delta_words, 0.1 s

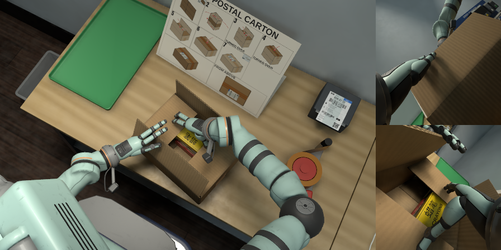R 27 1141 392, -5 100 -6, -75 0 67, 81, tips 12 -31 89, 18 110 90, 2 110 91. L -92 1108 360, 57 74 36, -62 67 -40, 27, tips 47 -87 63, 22 -123 79, 3 -132 82. Base. Camera 1245, 1 94 35, 100 -1 0

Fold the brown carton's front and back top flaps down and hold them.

R right 1 down 2 tipaway 0t499500500m500496502 L right 14 down 19 away 16 tipnear 2 tipleft 4 close 2t500500500i501502502m501502503 B500500500
